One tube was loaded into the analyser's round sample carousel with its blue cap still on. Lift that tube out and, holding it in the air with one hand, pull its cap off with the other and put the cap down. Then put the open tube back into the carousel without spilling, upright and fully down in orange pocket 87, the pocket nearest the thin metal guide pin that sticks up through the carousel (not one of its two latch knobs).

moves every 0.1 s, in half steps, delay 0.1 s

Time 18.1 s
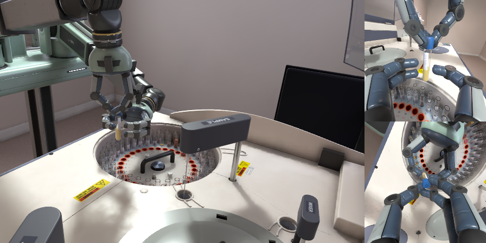C523 R467566407508599507599491513000t500490645i512513647m488496641e442510417 L468579407473500404404500527023t500521630i512480631m488480631e467573483

hold
hold
hold
Lt500495500i500505500m500506499
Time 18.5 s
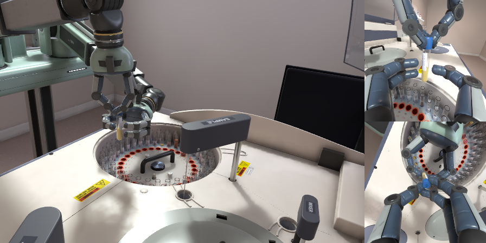C523 R468566407508599507599491513000t500490645i512513647m488496641e443510418 L468579407473500404404500527023t500520630i512480631m488480631e467573483

hold
R498498499 Li500505500
Lt500497500i500505500m500505500
Lt500497500i500505500m500505500
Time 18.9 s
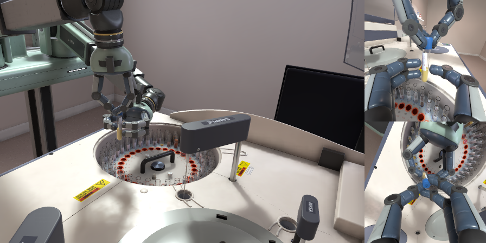C523 R468566407508599507599491513000t500490645i512513647m488496641e443510417 L468579407473500404404500527012t500515630i512486631m488486630e467573483

R499498502 Lt500497500i500505500m500505500
Lt500501500i500501500m500501500
Lt500495496i500504497m500504497
Lt500489492i500508494m500508494
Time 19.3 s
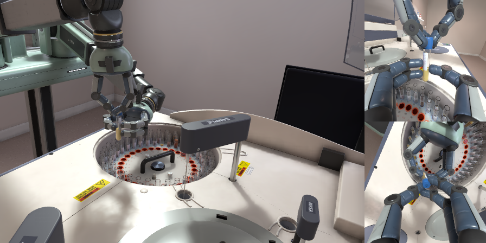C523 R468566407508599507599491513000t500490645i512513647m488496641e443510417 L468579407473500404404500527008t500515630i512489631m488489630e467573483

Lt500485490i500512493m500511493
Li500511494
Lt500487492i500512494m500512494
Rt500518492i500470483
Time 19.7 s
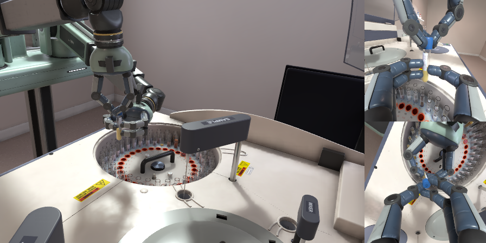C523 R468566407508599507599491513000t500490645i512513647m488496641e443510417 L468579407473500404404500527005t500512628i512490629m488490629e467573483

hold
hold
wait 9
R500494500
R501490498
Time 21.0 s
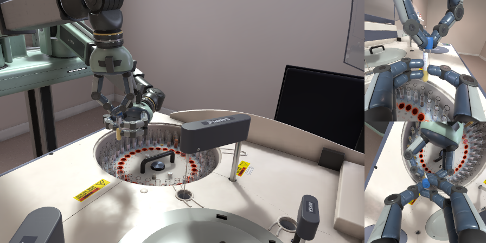C523 R468566407508599507599491513000t500490645i512513647m488496641e443510417 L468579407473500404404500527005t500512628i512490630m488490630e467573483

R501484498
R501478498
R500472500
R500466500t500520491m500493497
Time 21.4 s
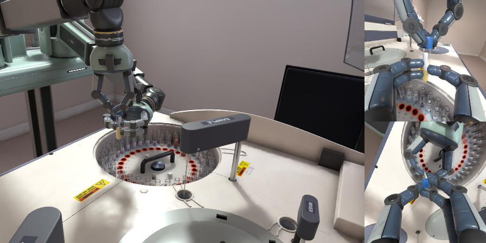C523 R468564407508599507599491513000t500489645i512513647m488496641e443509417 L468578407473500404404500527005t500512628i512490630m488490630e467572483

R500460500
R500462500t500521489
R500474500t500522486i500491498m500491495
hold
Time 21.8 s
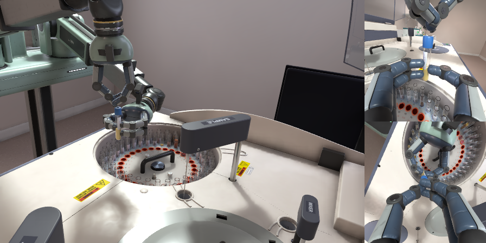C523 R468559407508599507599491513000t500494644i512497640m488496642e443504417 L468579407473500404404500527005t500513629i512491630m488490630e467573483

R499494502
Rt500521487i500491496m500490495
hold
hold
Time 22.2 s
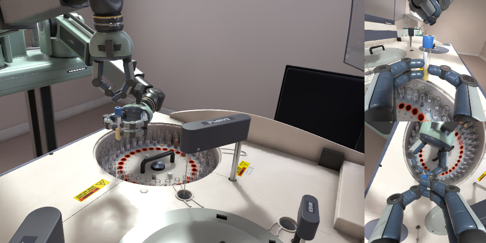C523 R468558407508599507599491513000t500495644i512497642m488496642e443503417 L468579407473500404404500527005t500513629i512491630m488490630e467573483

Rt500517490i500494497m500492497
Rt500513493i500498499m500496499
Rt500507495i500502501m500501500
Rt500495499i500513504m500513503
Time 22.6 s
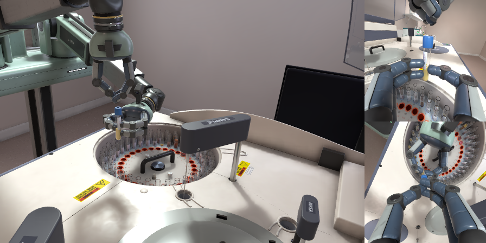C523 R468558407508599507599491513000t500495644i512498642m488497643e443504417 L468579407473500404404500527005t500513629i512491630m488490630e467573483

Rt500484501i500520504m500518503
Rt500483501i500520504m500520504
Ri500515502m500516502
Rt500495500i500507501
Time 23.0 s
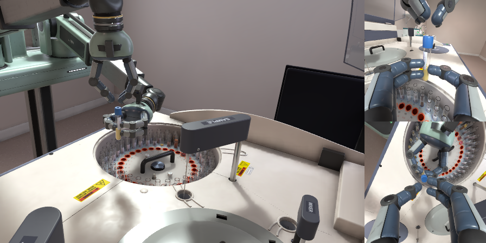C523 R468558407508599507599491513014t500482645i512514646m488512645e443504417 L468579407473500404404500527005t500513629i512491630m488490630e467573483

hold
Rt500501500m500501500
R499506502
R497516500498500499500
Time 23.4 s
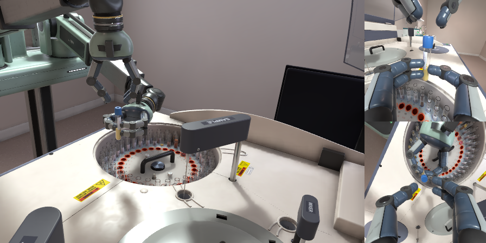C523 R468558407508599507599491513027t500477645i512521647m488521646e443504417 L468579407473500404404500527005t500513629i512491630m488490630e467573483

R497528500t500501501i500499500m500499500
R498536499498502499500
R497536500498502499500
R497530500
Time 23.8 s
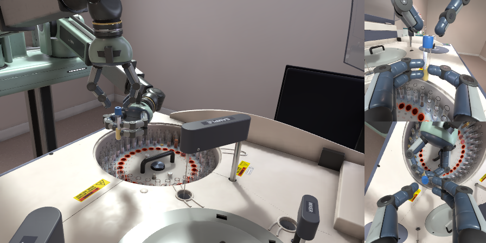C523 R467563406509599506599490513025t500478646i512520647m488521646e442508417 L468579407473500404404500527005t500513629i512491630m488490630e467573483

R497520500
hold
hold
hold
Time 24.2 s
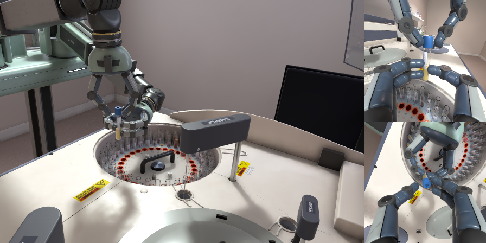C523 R467566406509599506599490512025t500478646i512520647m488521646e442511418 L468579407473500404404500527005t500513629i512491630m488490630e467573483

hold
Rt500506500i500495500m500496500
hold
Rt500506500i500495500m500496500
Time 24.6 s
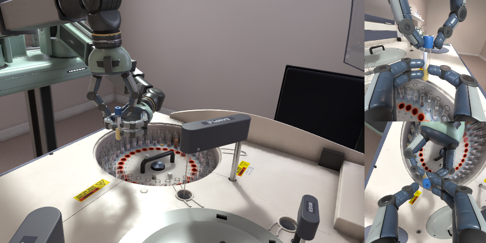C523 R467566406509599506599490512020t500481646i512518647m488519646e442511418 L468579407473500404404500527005t500513629i512491630m488490630e467573483

Rt500506500i500499500m500496500
Rt500506500m500496501
Rt500506500m500496501
Rt500501500m500495500
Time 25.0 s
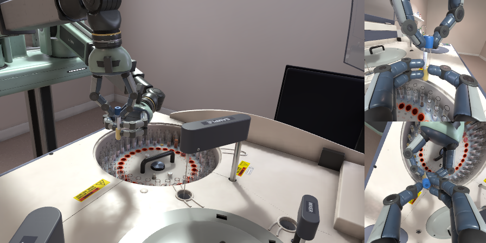C523 R467566406509599506599490512011t500488646i512517647m488515647e442511418 L468579407473500404404500527005t500513629i512491630m488490630e467573483

Rt500500499m500494499
Rm500494499
Rm500494500
Rm500495500
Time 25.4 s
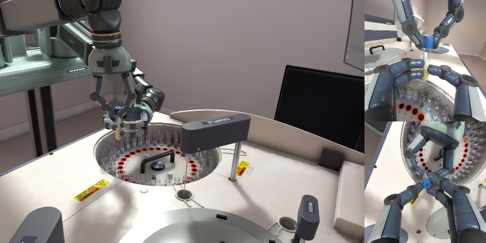C523 R467566406509599506599490512008t500488646i512517647m488509646e442511418 L468579407473500404404500527005t500513629i512491630m488490630e467573483

Rt500509497i500493498m500496498
Rt500518491i500485494m500490494
Rt500525485i500479490m500485490
Rt500522487i500478490m500487492
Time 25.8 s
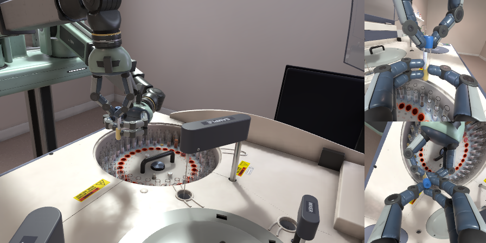C523 R467566406509599506599490512001t500491645i512516647m488502644e442511418 L468579407473500404404500527005t500513629i512491630m488491630e467573483

Ri500477490m500489494
Rt500520489m500491495
hold
hold
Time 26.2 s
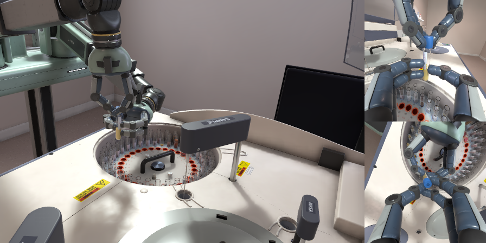C523 R467566406509599506599490512000t500493643i512516647m488498642e442511418 L468579407473500404404500527005t500513629i512491630m488491630e467573483

R499462502
R497432500
R497422500
R497436500
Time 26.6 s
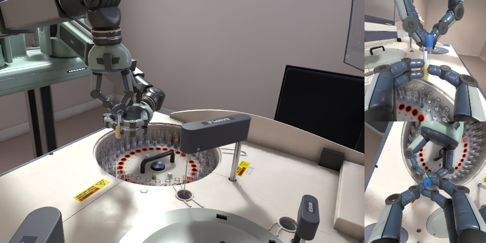C523 R467561406509599505599490512000t500496643i512513646m488499642e442505418 L468579407473500404404500527005t500513629i512491630m488490630e467573483

R497466500t500517489i500489495m500488494
Rm500487494
Rt500497504i500504505m500504504
Ri500503504
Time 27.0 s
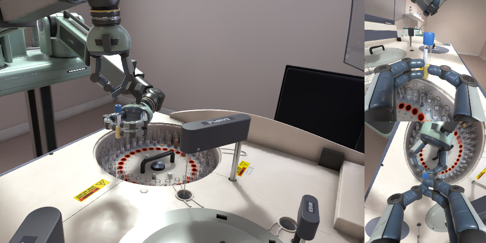C523 R467555406509599506599490513000t500498642i512504643m488501643e442501417 L468579407473500404404500527004t500513629i512491630m488491630e467573483

Ri500501503
Rt500504498i500498499m500498499
Rt500502498i500499499m500500499
Rt500494500i500505500m500507501
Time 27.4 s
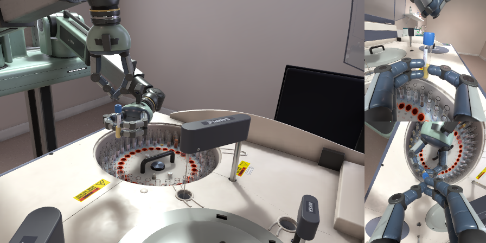C523 R467555406509599506599490512000t500496645i512506646m488503646e442501417 L468579407473500404404500527004t500513629i512491630m488491630e467573483

Rt500486501i500512501m500515502
Rt500484501i500514501m500516501
hold
Rm500506500
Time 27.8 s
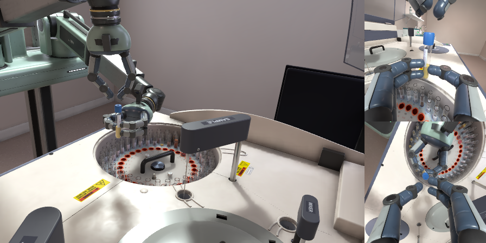C523 R467555406509599506599490512014t500484646i512515647m488515647e442501417 L468579407473500404404500527004t500513629i512491630m488491630e467573483

hold
hold
R500504503
R502516504
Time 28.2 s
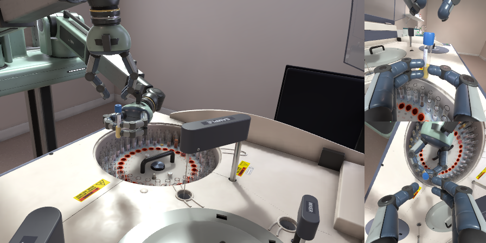C523 R467555406509599506599490512025t500479646i512520647m488520647e442501417 L468579407473500404404500527004t500513629i512491630m488491630e467573483

R504530505
R504542505 Lt500486491i500510495
R504544505
R502542504
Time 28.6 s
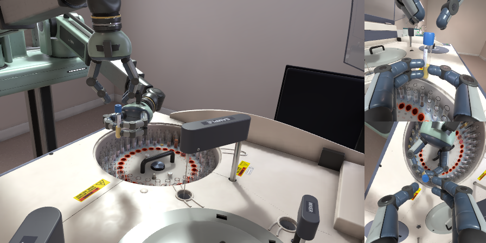C523 R467559407509599506599490512025t500479646i512521647m488520647e442505418 L468579407473500404404500527004t500513629i512491630m488491630e467573483

R500530503
hold
hold
hold
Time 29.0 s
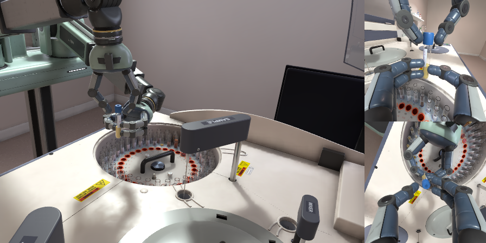C523 R467565407509599506599490512025t500479646i512521647m488520647e442510418 L468579407473500404404500527004t500512629i512491630m488490630e467573483

R500500500
hold
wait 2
Rt500506500i500494500m500495500
hold
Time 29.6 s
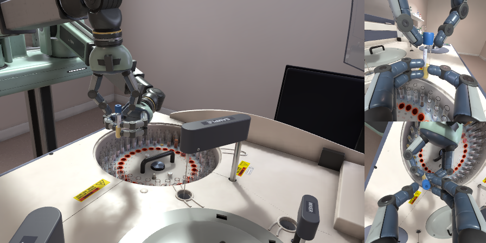C523 R467565407509599506599490512024t500479646i512520647m488520647e442510418 L468579407473500404404500527004t500512629i512491630m488490630e467573483

Rt500506500i500494500m500495500
Rt500506500i500494500m500495500
Rt500506500i500494500m500495500
Rt500501500i500499500m500495500
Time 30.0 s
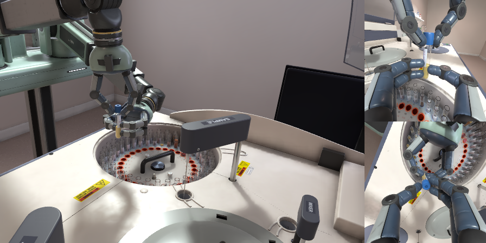C523 R468565407509599506599490512012t500486646i512515647m488515647e442510418 L468579407473500404404500527004t500512629i512491630m488490630e467573483

Rt500500499i500500499m500495500
Rm500495500
Rm500494500
Rt500506498i500495498m500497498
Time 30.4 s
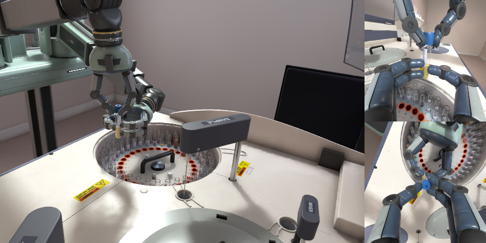C523 R467565407509599506599490512009t500486646i512515647m488508647e442510418 L468579407473500404404500527004t500512629i512491630m488490630e467573483

Rt500513495i500488496m500492496
Rt500513495
hold
Rt500511495i500487495
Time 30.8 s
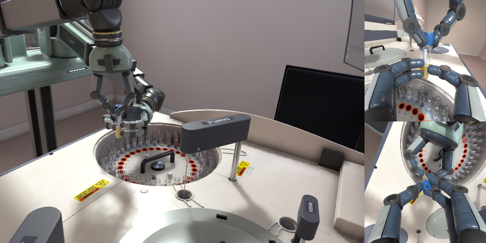C523 R467566407509599506599490512002t500489645i512514647m488501644e442510418 L468579407473500404404500527004t500512629i512490630m488490630e467573483

Rm500498499
hold
Rt500512494i500486494m500496498
Rt500515493i500484493m500495497
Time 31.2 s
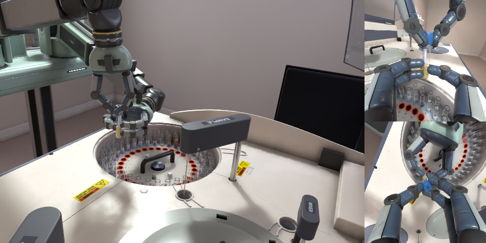C523 R467566407509599506599490512000t500490645i512514647m488500643e442510418 L468579407473500404404499527004t500512629i512490631m488490630e467573483

Rt500518491i500481492m500493496 Lt500488492i500510494
Rt500521489i500479490m500493496 Lt500491494i500507496m500508495
Rt500522488i500477490m500492496 Lt500494496i500505497m500506496
Rt500521488i500477489 L497496500t500495497i500504498m500505497
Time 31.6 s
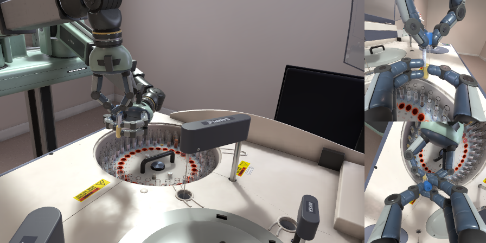C523 R467566407509599506599490512000t500492644i512514647m488497641e442510418 L468579407473500404404499527005t500512629i512490631m488490630e467573483

Ri500476489m500492496 L499490502t500496497i500504498m500504497
Rt500521488 L499486502t500497498i500503499m500503498
L499482502t500498498
Li500502499
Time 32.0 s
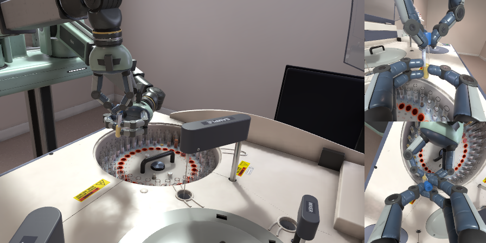C523 R467565407509599506599490512000t500492644i512513647m488496641e442510418 L468579407473500404404500527005t500513629i512489631m488490630e467572483

Lt500498499m500502499
hold
Lt500498499
Lm500501499
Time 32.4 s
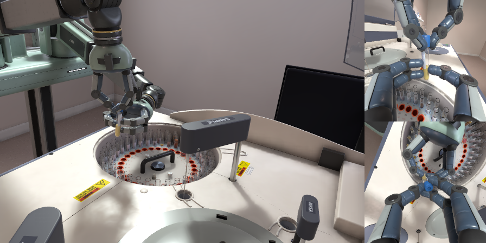C523 R467565407509599506599490512000t500492644i512513647m488496641e442510418 L468577407473500404404500527006t500513629i512489631m488490630e467571483

hold
Lt500495497i500505497m500504497
Lt500490494i500510495m500508495
L501498498t500486491i500513493m500511493
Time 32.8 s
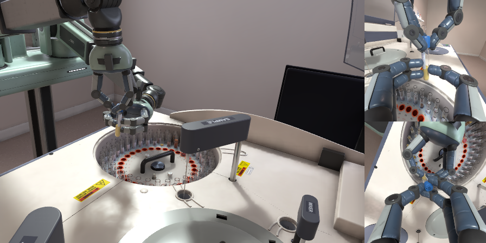C523 R467565407509599506599490512000t500492644i512513647m488496641e442510418 L468577407473500404404500527006t500513629i512489631m488490630e467571483

L504500498
L504502498t500486491i500514493m500513493
Li500513493
Lt500486490
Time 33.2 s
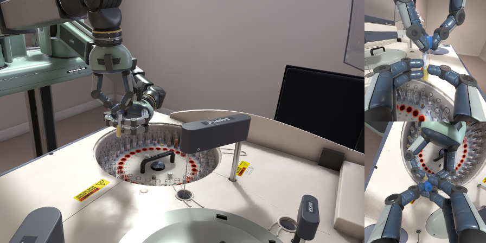C523 R467565407509599506599490512000t500492644i512513647m488496641e442510418 L468577407473500404404499527005t500512629i512490630m488490630e467571483

hold
Rt500520489i500475488
hold
hold
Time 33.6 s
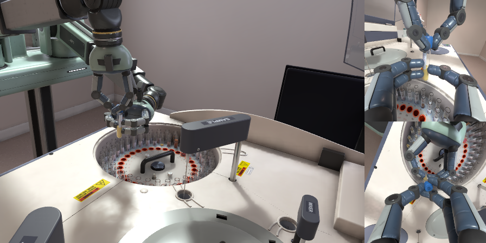C523 R467565407509599506599490512000t500492644i512513647m488495641e442510418 L469578407473500404404500527004t500512630i512490630m488490630e468571483

Rt500510495i500487495m500497498
Rt500501500i500500501m500501500
Rt500498500i500502500m500503500
Rt500496500i500504500m500505501
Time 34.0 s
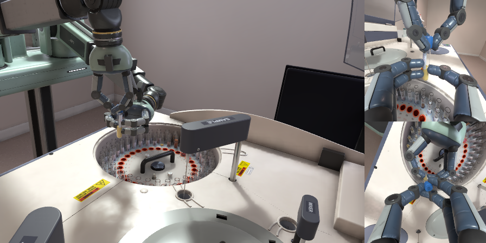C523 R467565407509599506599490512000t500491644i512515648m488495641e442510418 L469578407473500404404500527004t500512629i512490630m488490630e468572483

Rt500490500i500509499m500515503
Rt500489501i500510499m500517505
Ri500506499m500519505
Rt500495501i500499500m500518504
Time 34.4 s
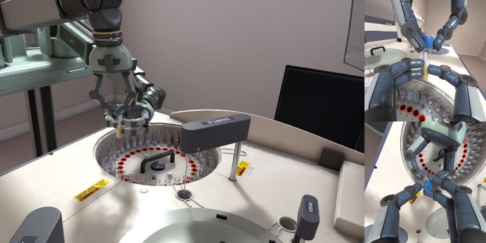C523 R468565407509599506599490512017t500481645i512523647m488508644e442510418 L468578407473500404404500527004t500512629i512491630m488490630e468571483

Ri500497500
Rm500505501
R500490503
R500478503m500499500
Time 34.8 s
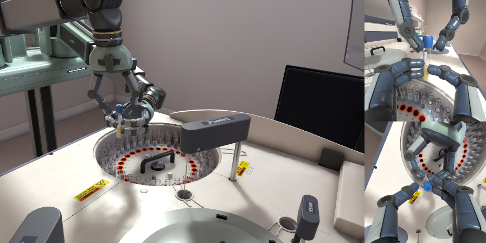C523 R468565407509599506599490512026t500478646i512522647m488522647e442510418 L468578407473500404404500527004t500512629i512491630m488490630e467571483

R504466501495500506500
R510458497491500516500
R512462497488500519500
R510474497
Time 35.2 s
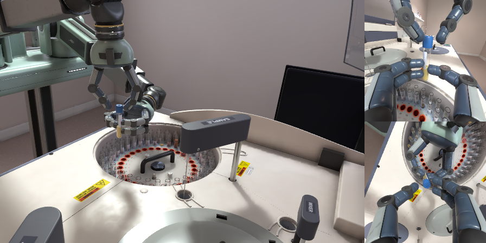C523 R468561407505600503599495513026t500478646i512521647m488521647e446505420 L468578407473500404404500527004t500512629i512491630m488491630e467571483

R504486498
R500494500498500503500
hold
hold
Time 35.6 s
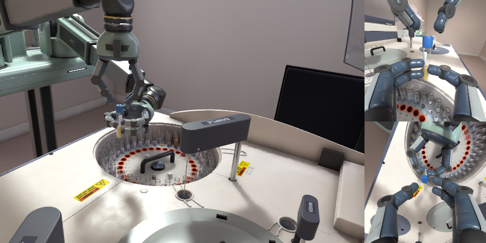C523 R469558406500600500599499513026t500478646i512521647m488521647e449504420 L468578407473500404404500527004t500512629i512491630m488491630e467571483

hold
Rt500492502i500507502m500507502
Rt500479504i500523504m500523504
Rt500459503i500541502m500541502
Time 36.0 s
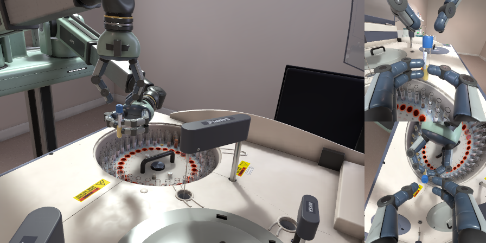C523 R469558406500600500599500513029t500476646i512523647m488523647e449503420 L468578407473500404404500527004t500512629i512491630m488490630e468571483

Rt500456498i500542498m500542498
Ri500528496m500528496
Ri500516496m500516496
Rt500494498
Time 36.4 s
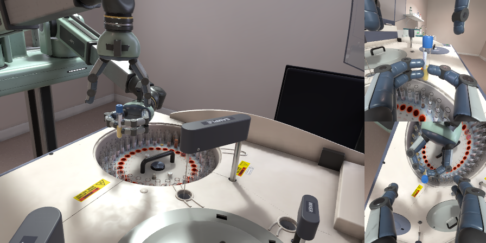C523 R469558406500600500599500513119t500430648i512567649m488567649e449503420 L468578407473500404404500527004t500512629i512491630m488491630e468571483

hold
Rt500504500i500494500m500494500
Rt500512500i500488500m500488500
Ri500489500m500488500
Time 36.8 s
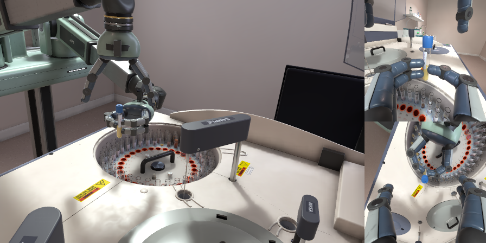C523 R469558406500600500599500513124t500428646i512569647m488569647e449503420 L468578407473500404404500527004t500512629i512491630m488491630e468571483

Rt500509499i500490499m500489499
Rt500507499i500489499m500489499
Rt500506500i500489500m500489500
Rt500506500i500488500m500487499
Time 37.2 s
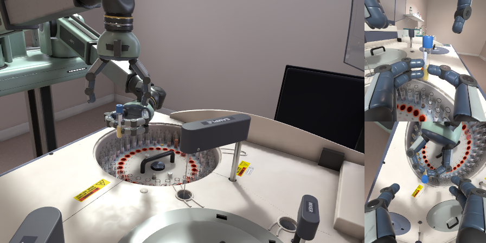C523 R469558406500600500599500513096t500441646i512554646m488554646e449503420 L468578407473500404404500527004t500512629i512491630m488491630e468571483

Rt500507500i500487495m500487494
Rt500508500i500488492m500487490
Rt500509500i500486485m500487486
Rt500509497i500489489m500489490
